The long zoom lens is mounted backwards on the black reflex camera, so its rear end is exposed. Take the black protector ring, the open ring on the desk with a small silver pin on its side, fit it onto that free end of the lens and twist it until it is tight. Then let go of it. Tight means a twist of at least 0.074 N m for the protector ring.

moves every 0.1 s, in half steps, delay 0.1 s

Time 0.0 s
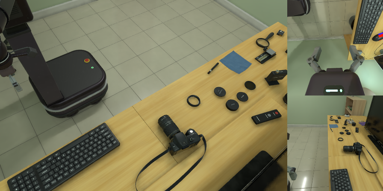C555 R397646362500600500559500419070e392597386

hold
R516500503500506500500
R540500505498514501500
R571500509496526499500
R599500512496536499500
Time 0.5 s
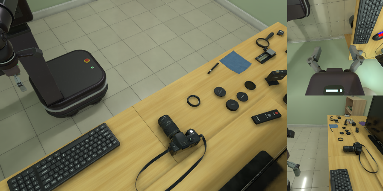C555 R403646362500600499553499415070e396597386

R613500514495542498500
R616500513495544498500
R615500515495544498500
R617498515494542496500
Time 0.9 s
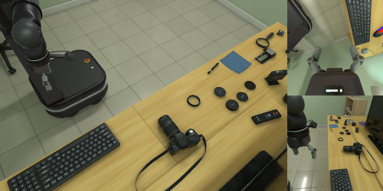C555 R427645365500600495524495403070e416597390

R617498515496542493500
R615498515496544493500
R615498515496544493500
R617498515496542493500
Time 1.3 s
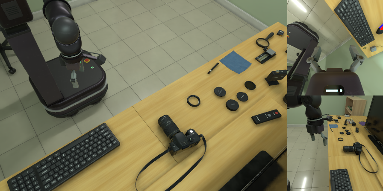C555 R453645369501600491491491401070e437597394

R617498515497542491500
R615498514497542491500
R615498514499542490500
R617498515498542488500
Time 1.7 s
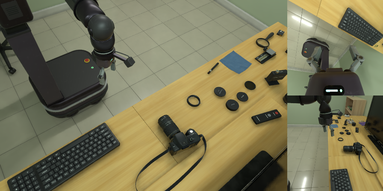C555 R478645372504599487460490409070e459597398

R617498515498542488500
R615498515498542488500
R615498515500542487500
R615498515500542487500
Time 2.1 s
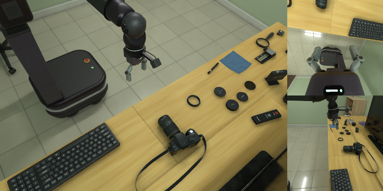C555 R504645376508598484432493427070e481597401

R601498512501536489500
R577498509501528491500
R544498506502518493500
R516498503
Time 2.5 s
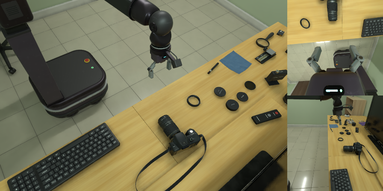C555 R523645378510598482416499446070e499597404

hold
R500500500
hold
R500502500
R500508500e498508501
R500518500e500518500
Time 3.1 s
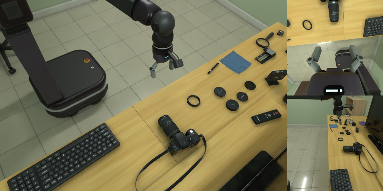C555 R524645378511598483415500447070e501597404

R500526500e500528500
R500534500e500534500
R500542500e500540500
R500550500e502544499
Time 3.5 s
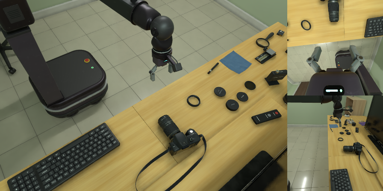C555 R524650378511598483415500447070e501602404

R500558500e501544497
R500556500e502544499
R501554502e500544500
R501556502e501544502
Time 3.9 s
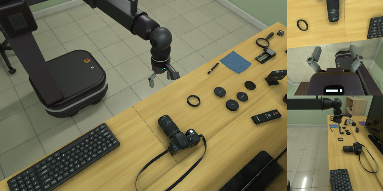C555 R524660378511598483415500447070e501612403

R500554500e500544500
R500554500e500544500
R500558500e500544500
R500558500e502544499
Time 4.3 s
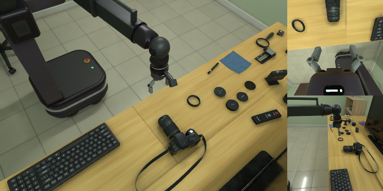C555 R524671378511598483415500447070e501625403

R500558500e500544500
R500556500e500544500
R500556500e500544500
R500556500e500544500
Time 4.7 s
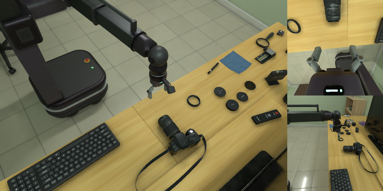C555 R524680378511598483415500447070e501632403

R500556500e500544500
R501554502e501544502
R501556502e500544500
R500556500e502544499
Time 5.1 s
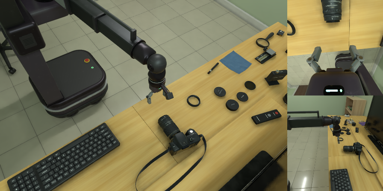C555 R524690378511598483415500447070e501642403

R500556500e502544499
R500556500e502544499
R502554499e500544500
R502556499e502544499
